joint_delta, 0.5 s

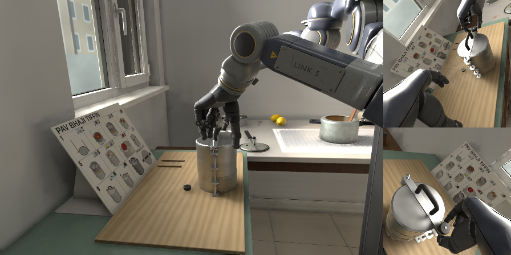R joints 43 89 -109 119 42 -55 70, 434 -78 191, 3 1 -100, 91 41 3, 16, tips 16 24 125, 15 67 125, 7 44 73, -10 41 65, -22 40 58. L joints 82 62 -77 118 79 -77 -15, 401 234 247, 0 0 -100, -71 70 0, 84, tips 15 3 124, 23 -96 125, 7 -97 126, -10 -40 66, -21 -39 60. Torso joints 633. Base. Camera 354 830 429, 18 -95 -25, -98 -18 -5

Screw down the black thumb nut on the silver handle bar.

R497503495498497503506487t483510499i516491499m500500500r500500500l500500500 L501498498499498501499500t500501500i500500500m500500500r500500499l500500500 T501
